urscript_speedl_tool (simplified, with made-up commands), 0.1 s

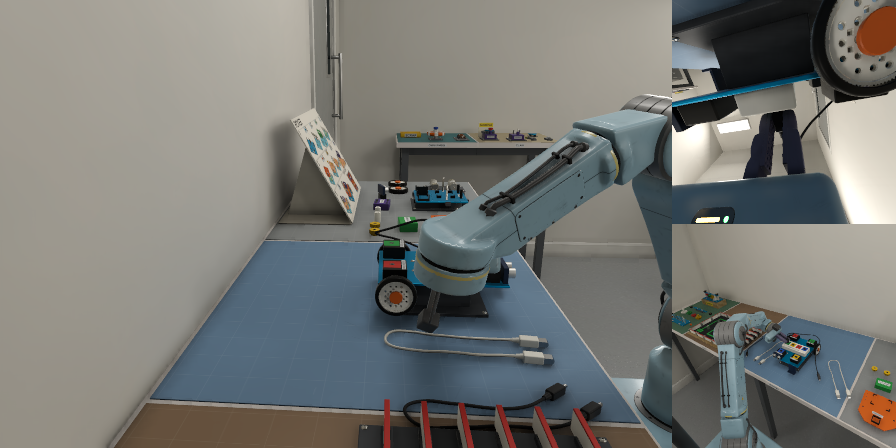R 151 276 740, 9 37 92, -100 0 9, 11. Base. Camera 376, 0 29 96, 100 1 0

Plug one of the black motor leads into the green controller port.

speedl(in_tool([0.010, 0.014, 0.003, 0.00, 0.00, 0.00]), a=5)
rq_move(181)
set_base([0.000, 0.000, 0.00])
